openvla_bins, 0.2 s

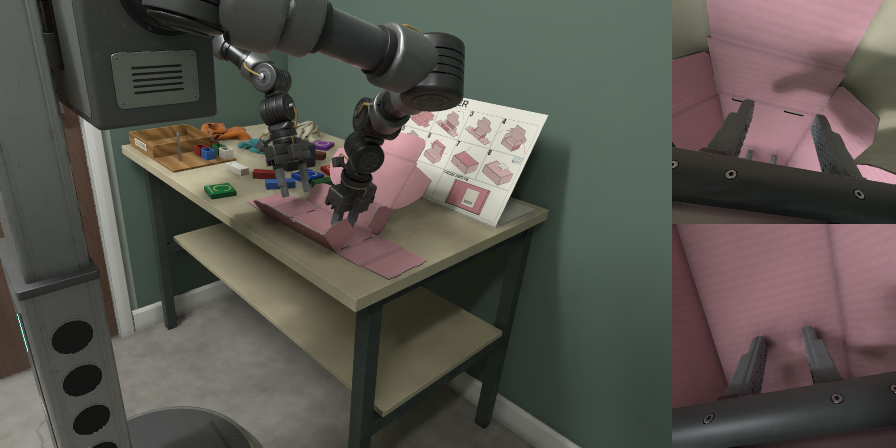R 14 10 1174, -22 78 58, 74 -26 62, 37. L -104 -89 1292, 21 97 10, 74 -23 63, 60. Base. Camera 521, 3 -91 -42

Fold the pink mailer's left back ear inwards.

128 132 129 128 128 128 88 123 118 160 101 130 118 138 128 128 128
